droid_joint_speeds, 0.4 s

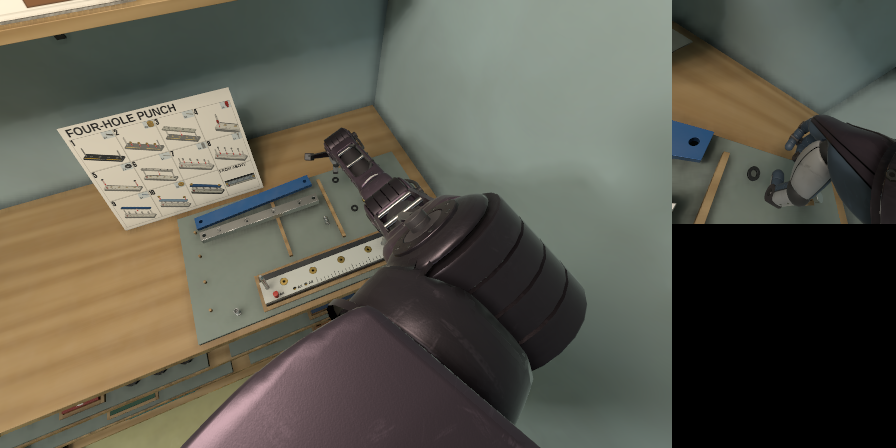R joints 23 31 4 47 6 -44 35, 495 -499 93, 0 0 -100, 67 -75 0, 18, tips 14 18 90, 14 61 91, 5 36 62, -8 34 56, -17 33 50. Torso joints 880. Base. Head -48 60. Camera 95 -53 784, 33 -37 -87, -75 -67 0

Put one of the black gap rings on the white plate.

[0.01, 0.00, 0.00, -0.02, 0.00, 0.01, -0.01, 0.78, 0.000, 0.000, 0.000, 0.000, 0.000, 0.000, 0.000, 0.000, 0.000, 0.000, 0.000, 0.000, 0.000, 0.000, 0.000, -0.027, 0.000, 0.000, 0.000, 0.00, 0.00]
